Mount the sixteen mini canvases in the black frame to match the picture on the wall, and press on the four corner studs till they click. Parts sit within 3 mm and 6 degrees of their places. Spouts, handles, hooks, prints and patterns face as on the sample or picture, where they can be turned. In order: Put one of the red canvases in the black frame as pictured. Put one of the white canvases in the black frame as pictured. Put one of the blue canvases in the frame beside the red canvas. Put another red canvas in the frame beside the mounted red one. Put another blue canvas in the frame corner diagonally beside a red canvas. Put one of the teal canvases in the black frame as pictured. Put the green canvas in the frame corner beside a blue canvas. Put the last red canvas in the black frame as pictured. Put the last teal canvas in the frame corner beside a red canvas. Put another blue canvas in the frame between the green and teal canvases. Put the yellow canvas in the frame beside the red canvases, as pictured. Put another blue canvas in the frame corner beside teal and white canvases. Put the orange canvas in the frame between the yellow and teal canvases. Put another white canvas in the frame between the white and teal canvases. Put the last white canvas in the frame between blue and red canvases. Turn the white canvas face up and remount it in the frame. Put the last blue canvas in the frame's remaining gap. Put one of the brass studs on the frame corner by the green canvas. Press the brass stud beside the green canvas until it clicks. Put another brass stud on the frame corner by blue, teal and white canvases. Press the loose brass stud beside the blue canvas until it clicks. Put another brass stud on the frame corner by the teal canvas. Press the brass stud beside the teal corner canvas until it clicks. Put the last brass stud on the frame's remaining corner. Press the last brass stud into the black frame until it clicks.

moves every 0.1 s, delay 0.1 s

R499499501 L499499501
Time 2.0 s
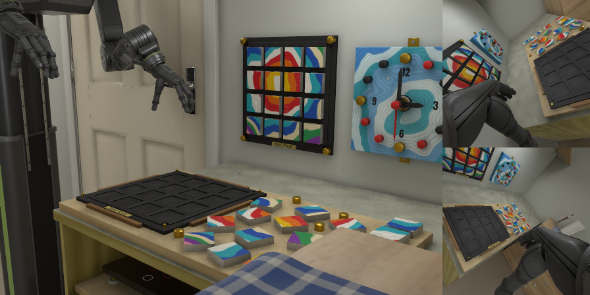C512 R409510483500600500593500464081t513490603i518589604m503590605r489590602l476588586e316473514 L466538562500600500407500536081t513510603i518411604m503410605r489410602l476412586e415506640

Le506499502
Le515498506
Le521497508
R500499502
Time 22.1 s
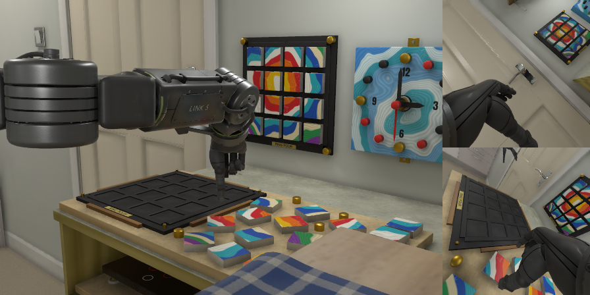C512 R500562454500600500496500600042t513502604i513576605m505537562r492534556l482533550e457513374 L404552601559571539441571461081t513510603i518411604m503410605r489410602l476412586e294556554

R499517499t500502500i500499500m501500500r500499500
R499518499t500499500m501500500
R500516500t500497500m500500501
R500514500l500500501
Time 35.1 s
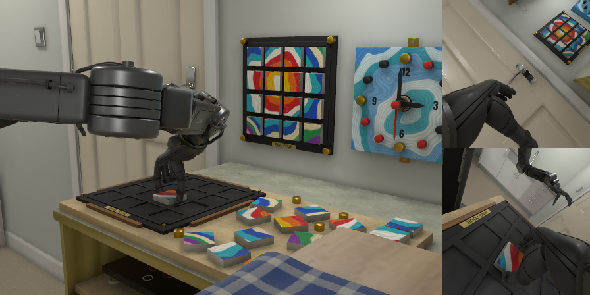C512 R474574487500600500426500568031t512510604i512570605m505537553r492536547l482535543e470516404 L404552601559571539441571461081t513510603i518411604m503410605r489410602l476412586e294556554

Rt500498500i500502500
Rt500498500i500502500
Rt500494500i500505500m500500501r500499501l500499501
Rt500493500i500506500m500499505r500499504l500500502
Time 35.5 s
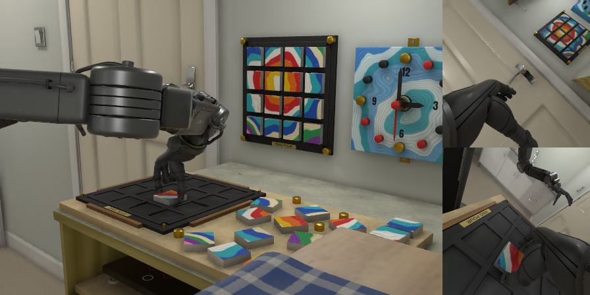C512 R474574487500600500426500568036t512507604i512573605m505537553r492536547l482535543e470516404 L404552601559571539441571461081t513510603i518411604m503410605r489410602l476412586e294556554

Rm500499506r500499503l500499503
Rm500499506r500499506
Rm500500504l501498504
Rm500500503
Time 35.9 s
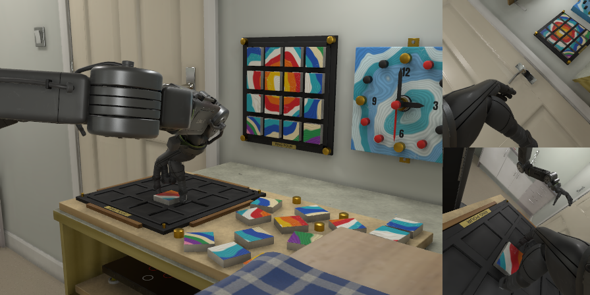C512 R474574487500600500426500568043t512501604i512577605m505536560r492534554l482534547e470516404 L404552601559571539441571461081t513510603i518411604m503410605r489410602l476412586e294556554

Rr500500502
Rl500500502
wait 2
R499490499
R501481499e500490499
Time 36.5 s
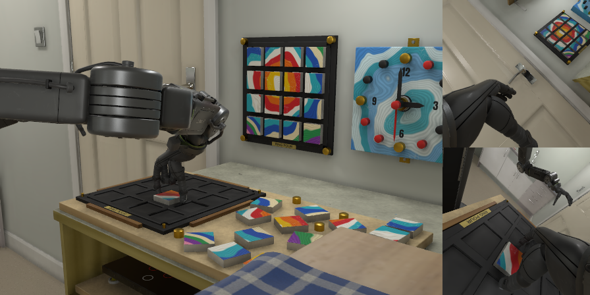C512 R474573487500600500426500568043t512501604i512577605m505536562r492534556l482533550e470516404 L404552601559571539441571461081t513510603i518411604m503410605r489410602l476412586e294556554

R507475495500501500500e500487497
R516475490500503500500t500503500i500497500
R529479483500506500500t500504500i500496500
R541483477500509500500t500508501i500491501m500500498r500500498l500500498
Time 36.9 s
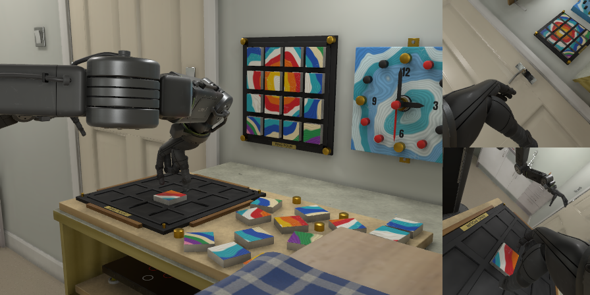C512 R478566485500600500428500570040t512503604i512575605m505536562r492534556l482533550e469512402 L404552601559571539441571461081t513510603i518411604m503410605r489410602l476412586e294556554

R551490471500511500500t500501500i500498500m500501500r499500500l501500500
R558494468500512500500i500502500m500500501l500500501
R561498466500513500500r500500501l500500501e500501499
R561500466500513500500e502500505
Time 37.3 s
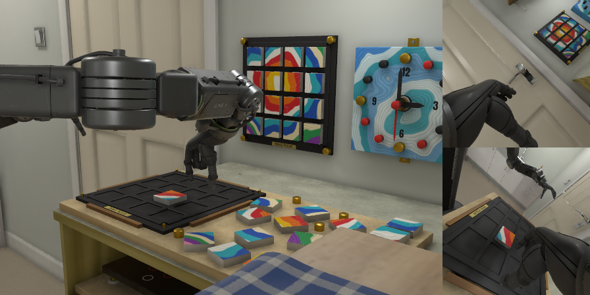C512 R495563476500600500437500578038t512505605i512574605m505536562r491534555l482533550e469513400 L404552601559571539441571461081t513510603i518411604m503410605r489410602l476412586e294556554

R556505468500512499500
R549510472499510499500
R538517478499508499500
R527522485499506499500
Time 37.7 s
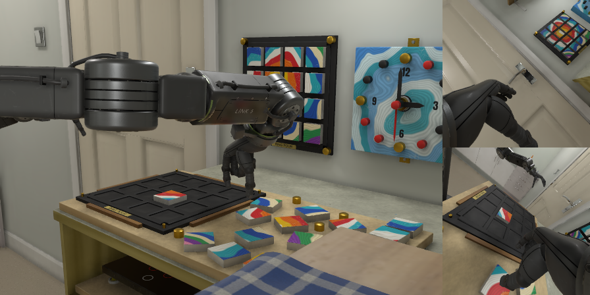C512 R512566467499600500447500585038t512505604i512574605m505536562r492534556l482533550e469514403 L404552601559571539441571461081t513510603i518411604m503410605r489410602l476412586e294556554

R515518491
hold
hold
hold
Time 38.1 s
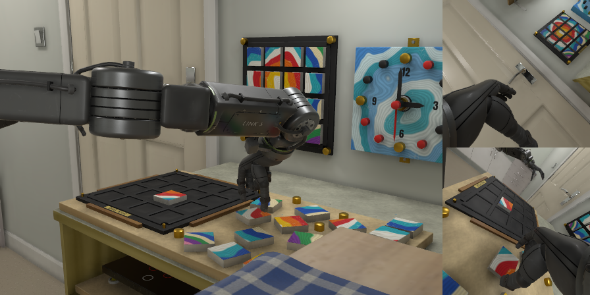C512 R516570464500600500450500586038t512505604i512574605m505536562r492534556l482533550e470516405 L404552601559571539441571461081t513510603i518411604m503410605r489410602l476412586e294556554

hold
R499506500
R499512500
R499514500
R499512500t500503500i500498500
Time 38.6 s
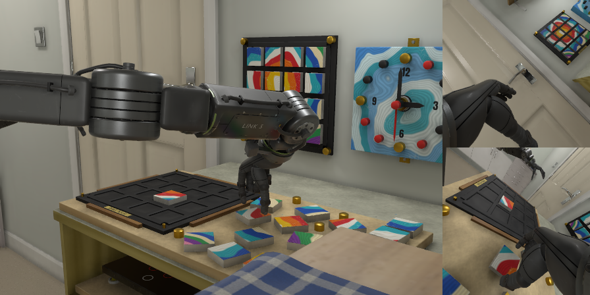C512 R516573464500600499450501586038t512505604i512574605m505536562r492534556l482533550e470518406 L404552601559571539441571461081t513510603i518411604m503410605r489410602l476412586e294556554

R499508499t500505500i500496500
R499505499t500505500i500496500
Rt500504500i500496500
Rt500504500i500495500
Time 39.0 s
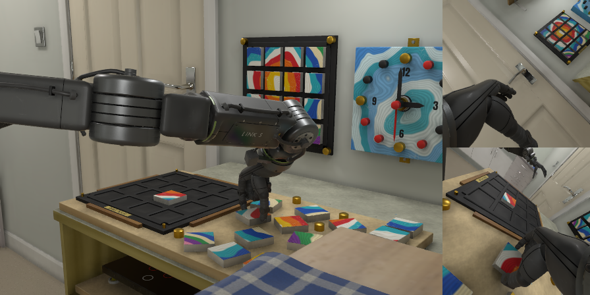C512 R516576464500600499450501586032t512509604i512571605m505536562r492534556l482533550e470519406 L404552601559571539441571461081t513510603i518411604m503410605r489410602l476412586e294556554

Rt500499500i500499500
Rt501504500i501496500m500500499
Rt501509499i501492499m500500498r500500498l500500498
Rt501513499i501488499m500500497l501500498
R499498499m500500497r500500497l501500498
R499490499t501513499i501487499m500500497l501500498
R498480500500501500500m500500497r500500498
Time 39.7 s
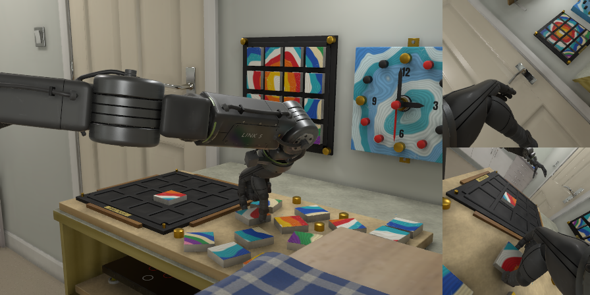C512 R516576464500600499450501586029t513511604i513569605m505536559r492534553l483533548e470519406 L404552601559571539441571461081t513510603i518411604m503410605r489410602l476412586e294556554

R497471503499505499500r500500498l500500498e499484492
R495467507497512499500t500513498m500500497r500500498l500500498e498479487
R494470513494522498500
R491476517492530497500m500500498r500500498l500500498
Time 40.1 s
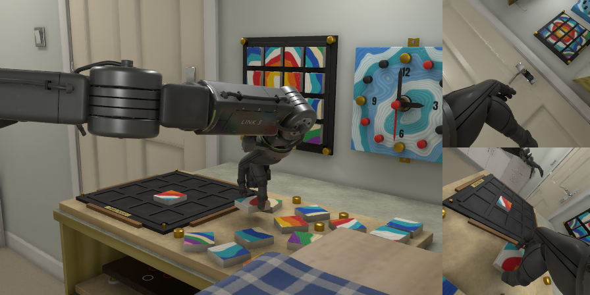C512 R515567466501600497456503590029t513511604i513568606m505536556r492534551l482533546e469513402 L404552601559571539441571461081t513510603i518411604m503410605r489410602l476412586e294556554

R490484522490537497500
R489491525489542498500m500501498r500501498l500501499
R488496527490545500500e500477506
R488498527491546501500e501476513
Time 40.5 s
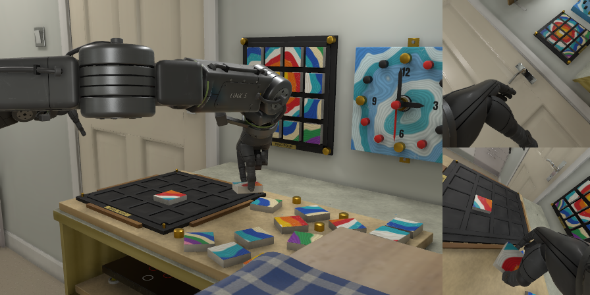C512 R512563472500599485495515599029t512511604i513569606m505537553r492534549l482534544e469507400 L404552601559571539441571461081t513510603i518411604m503410605r489410602l476412586e294556554

R489499527492546501500e502478519
R489499526493546502500r499501499l500501499e502480523
R489499526495546502500
R490499525496547502500
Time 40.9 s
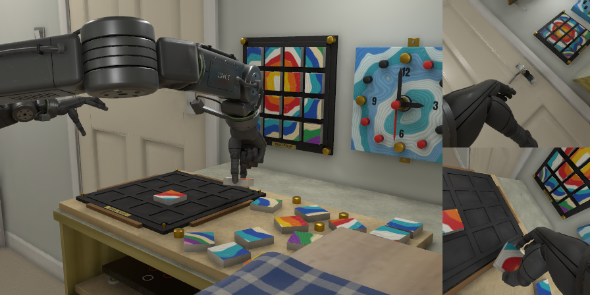C512 R509562480489597478542525587029t512511604i513569606m505537553r492535548l482534543e469500406 L404552601559571539441571461081t513510603i518411604m503410605r489410602l476412586e294556554

R490499524498547501500
R490499524500547500500
R489499524501547498500e499486531
R488499524502547497500e497484533
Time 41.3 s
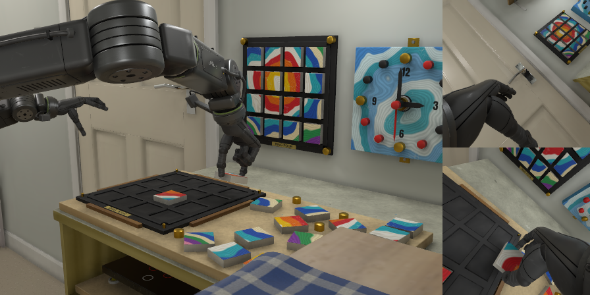C512 R505562489477596484579528555029t512511604i513569606m505537553r491535547l482535543e469496415 L404552601559571539441571461081t513510603i518411604m503410605r489410602l476412586e294556554

R488499523502547495500t502513498r500501499
R487499523502546493500
R487499524501546491500
R487499524500546490500e491493551
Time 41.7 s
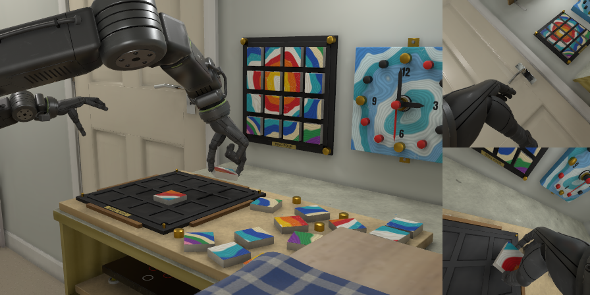C512 R501563497478597497597523510029t513511604i513569606m505537553r491536547l482535543e468491427 L404552601559571539441571461081t513510603i518411604m503410605r489410602l476412586e294556554

R487499525498546489500e483488562
R487499524497546488500e476486570
R487502523496542488500e474494569
R489507520495537489500e472502564
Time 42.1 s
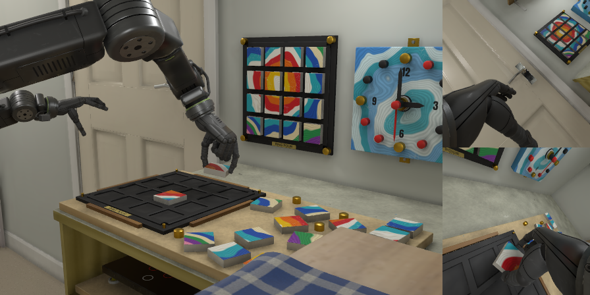C512 R498563505489599503591511461029t513511604i513569606m505537553r491536547l482535543e462488446 L404552601559571539441571461081t513510603i518411604m503410605r489410602l476412586e294556554

R491514515496528492500e476510554
R494518510497520494500e481514542
R496515506498512496500
hold
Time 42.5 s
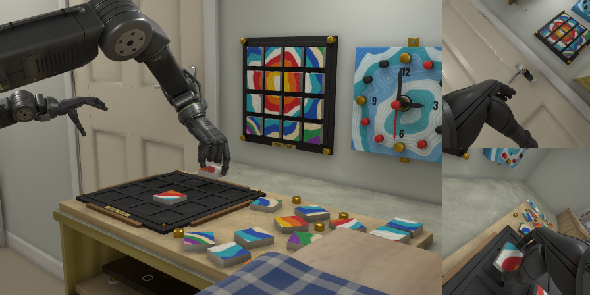C512 R495567510499600501576502435029t513511604i513569606m505537553r491536547l482535543e455491460 L404552601559571539441571461081t513510603i518411604m503410605r489410602l476412586e294556554

Rt500512499
hold
hold
hold
